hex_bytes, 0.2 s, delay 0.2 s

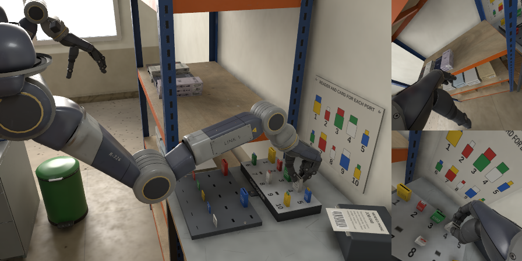R 272 525 767, 3 100 1, 95 -3 31, 6, tips 16 36 124, 24 57 124, 7 56 125, -10 43 56, -22 42 51. L -376 324 1111, 0 100 0, -85 0 -52, 96, tips 15 12 123, 21 -106 124, 4 -106 125, -13 -107 122, -28 -104 102. Base. Camera 583, -1 44 90, 100 2 0

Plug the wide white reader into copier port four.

8007FD804800800800EB77F775683581585781780685D81E8008008008008008008008047FF800800800000800800800800800800800800800800800800800800800800800800
